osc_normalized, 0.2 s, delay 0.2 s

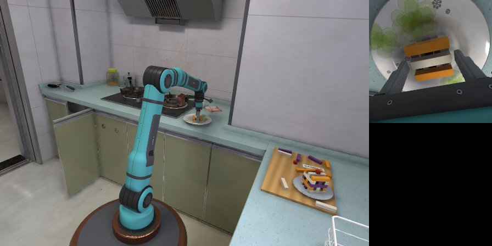R 775 -42 420, 0 0 -100, -91 -41 0, 83. Base. Camera -697 -561 1030, 85 36 -39, 41 -91 6

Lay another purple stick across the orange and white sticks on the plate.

[-0.122, -0.123, 0.150, 0.000, 0.003, -0.041, -0.46, 0.000, 0.000, 0.000]
